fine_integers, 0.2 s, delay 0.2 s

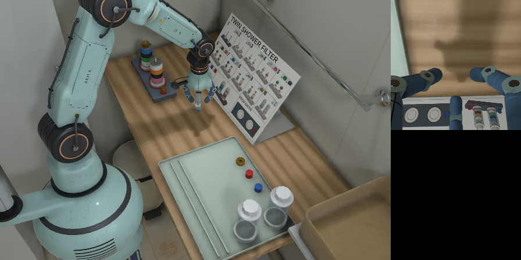R 132 -443 969, 0 -1 -100, 93 -38 0, 42, tips 0 -29 146, 26 14 147, -25 15 147. Base. Camera -811 -107 1950, 63 -22 -75, -32 -95 1
13245,-44257,96866,26030,17484,-60,4224,0,-2890,14628,2553,1431,14692,-2516,1483,14678,0,0,0

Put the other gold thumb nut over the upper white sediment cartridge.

7107,-46602,94577,22250,22136,-166,4201,0,-2921,14632,2538,1439,14645,-2511,1470,14683,-11,0,0
